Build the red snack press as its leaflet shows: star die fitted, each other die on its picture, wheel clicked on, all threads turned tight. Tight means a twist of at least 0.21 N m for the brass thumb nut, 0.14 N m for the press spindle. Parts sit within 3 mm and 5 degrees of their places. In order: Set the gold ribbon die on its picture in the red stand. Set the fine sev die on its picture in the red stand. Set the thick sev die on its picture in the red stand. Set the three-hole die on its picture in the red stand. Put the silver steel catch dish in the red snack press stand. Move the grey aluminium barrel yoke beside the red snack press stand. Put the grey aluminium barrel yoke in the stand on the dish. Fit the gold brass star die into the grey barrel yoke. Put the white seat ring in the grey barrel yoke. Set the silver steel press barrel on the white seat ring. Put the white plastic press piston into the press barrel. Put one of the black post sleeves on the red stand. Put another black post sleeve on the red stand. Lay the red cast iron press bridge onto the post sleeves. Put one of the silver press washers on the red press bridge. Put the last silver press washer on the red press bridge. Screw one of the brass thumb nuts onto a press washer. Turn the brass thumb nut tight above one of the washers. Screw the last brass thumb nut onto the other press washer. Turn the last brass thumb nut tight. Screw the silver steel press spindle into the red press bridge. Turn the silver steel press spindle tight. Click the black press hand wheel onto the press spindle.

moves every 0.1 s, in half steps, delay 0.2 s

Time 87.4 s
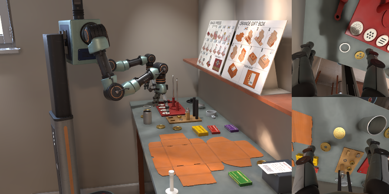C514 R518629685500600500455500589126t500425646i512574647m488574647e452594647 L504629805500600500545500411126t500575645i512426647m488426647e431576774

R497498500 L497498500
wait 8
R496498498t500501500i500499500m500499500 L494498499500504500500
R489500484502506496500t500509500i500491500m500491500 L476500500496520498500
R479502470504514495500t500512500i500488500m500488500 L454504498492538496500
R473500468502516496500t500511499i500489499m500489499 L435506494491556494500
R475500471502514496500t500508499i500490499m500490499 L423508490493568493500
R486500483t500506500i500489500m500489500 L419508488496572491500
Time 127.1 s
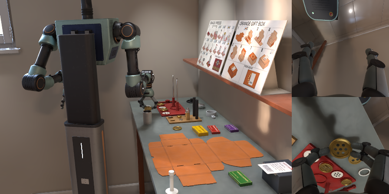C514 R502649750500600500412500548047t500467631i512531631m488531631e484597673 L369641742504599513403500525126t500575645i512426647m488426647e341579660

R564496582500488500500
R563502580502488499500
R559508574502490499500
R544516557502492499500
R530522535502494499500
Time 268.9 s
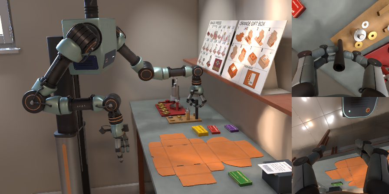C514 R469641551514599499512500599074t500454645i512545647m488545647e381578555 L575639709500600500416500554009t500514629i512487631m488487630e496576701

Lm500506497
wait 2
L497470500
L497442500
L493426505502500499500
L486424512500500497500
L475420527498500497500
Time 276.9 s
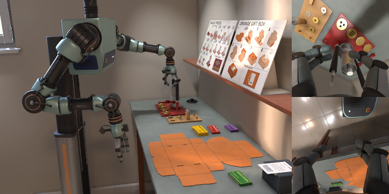C514 R469641551514599498512500599074t500454645i512545647m488545647e381578555 L536617753501600501435500576037t500528629i512474631m488474631e459533754

L454560554500514500500
L456556555500510500500
L462546546500506500500
L473532531500506500500
L485516517
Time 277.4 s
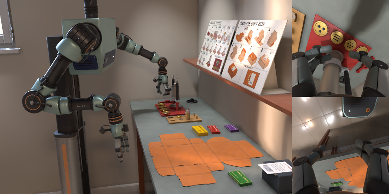C514 R469641551514599498512500599074t500454645i512545647m488545647e381578555 L523634767500600500445500584037t500528629i512474631m488474631e455538754

hold
hold
hold
hold
hold
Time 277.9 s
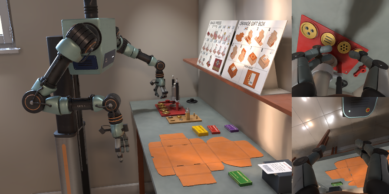C514 R469641551514599498512500599074t500454645i512545647m488545647e381578555 L521637771500600500447500585037t500528629i512474631m488474631e454540753

hold
L502496499
hold
L499498498
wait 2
B500504500
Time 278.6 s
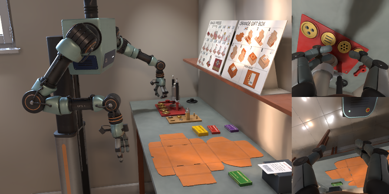C514 R469641551514599498512500599074t500454645i512545647m488545647e381578555 L521637771500600500447500585037t500528629i512474631m488474631e454540753

B498514500
B496528499
B495542498
B494551498
B494557498
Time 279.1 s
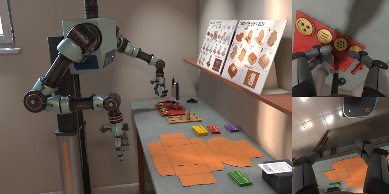C514 R468642560514599499512499599074t500454645i512545647m488545647e381578566 L521636780500600501447499585037t500528629i512474631m488474631e454540764

B494558498
B494553499
B494543499
B496533499
L498490490502500499500 B498518499
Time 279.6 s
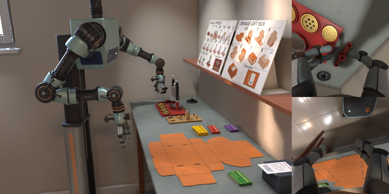C514 R469641590514599498513500599074t500454645i512545647m488545647e381578591 L523638810500600499448500585037t500528629i512474631m488474631e455540788

hold
hold
hold
hold
hold
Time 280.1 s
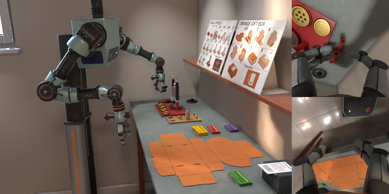C514 R468641595514599499513500599074t500454645i512545647m488545647e381578599 L523637814500600501448500585037t500528629i512474631m488474631e456540798

hold
hold
hold
hold
hold
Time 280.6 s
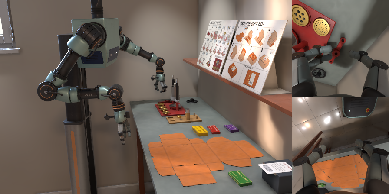C514 R468641596514599498513500599074t500454645i512545647m488545647e381578600 L523637815500600500448500585037t500528629i512474631m488474631e456540798

L517510507500508500500
L537526515500516500500
L548538513500518500500
L552544512502520499500
L543542506503518500500
